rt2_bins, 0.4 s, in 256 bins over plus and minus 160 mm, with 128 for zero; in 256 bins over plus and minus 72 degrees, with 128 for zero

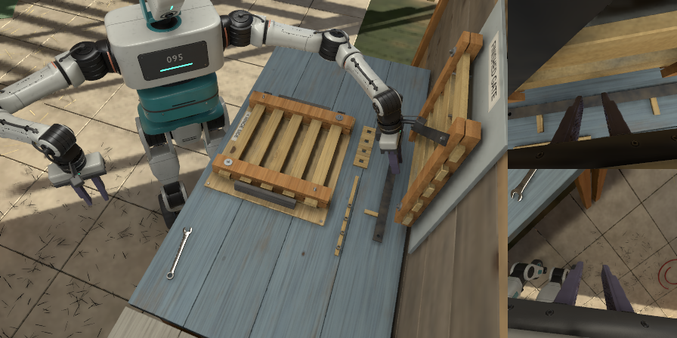R 391 -331 128, 1 0 -100, 0 -100 0, 36. L 581 586 94, 27 29 -92, 73 -69 0, 36. Base. Camera 1058 -94 1023, -55 21 -81, 35 94 0

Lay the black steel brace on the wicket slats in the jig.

0 128 128 128 128 128 128 184 133 135 127 129 127 129 184 128 128 128
